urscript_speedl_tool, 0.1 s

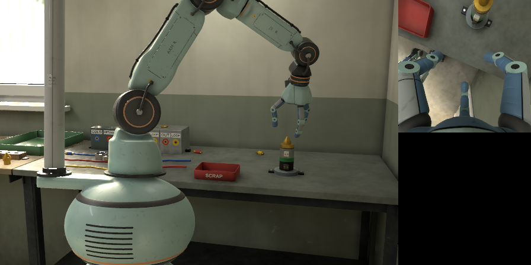R 302 219 1345, -6 96 28, 93 15 -34, 84, tips 0 -54 146, 42 24 146, -42 24 146. Base. Camera 422, 0 17 98, 100 0 0

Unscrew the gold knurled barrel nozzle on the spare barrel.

speedl(in_tool([0.236, -0.052, 0.055, -0.22, -0.33, 0.02]), a=5)
rq_move(97)
set_thumb([0.000, 0.000, 0.000])
set_index([0.000, 0.000, 0.000])
set_middle([0.000, 0.000, 0.000])
set_base([0.000, 0.000, 0.00])
